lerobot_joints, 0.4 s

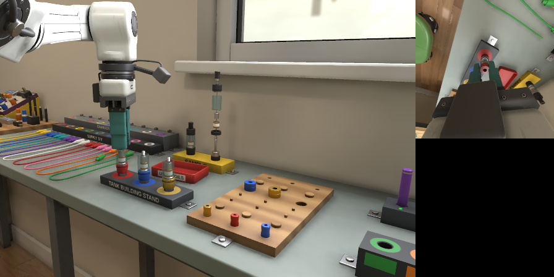R joints -89 47 55 66 -37 -97 -93, 647 463 90, 0 0 -100, 73 68 0, 21. Torso joints 505. Base. Camera 277 -80 246, 74 63 -23, 65 -76 2
{"j1.pos": -88.7, "j2.pos": 46.8, "j3.pos": 54.8, "j4.pos": 66.5, "j5.pos": -36.8, "j6.pos": -96.7, "j7.pos": -93.0, "grip.pos": 22, "t1.pos": 504.8, "forward.pos": 0.0, "left.pos": 0.0, "turn_left.pos": 0.0}

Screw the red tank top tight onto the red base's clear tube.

{"j1.pos": -90.9, "j2.pos": 51.0, "j3.pos": 63.9, "j4.pos": 65.5, "j5.pos": -44.2, "j6.pos": -93.0, "j7.pos": -43.5, "grip.pos": 14, "t1.pos": 505.2, "forward.pos": 0.1, "left.pos": -0.2, "turn_left.pos": 0.0}
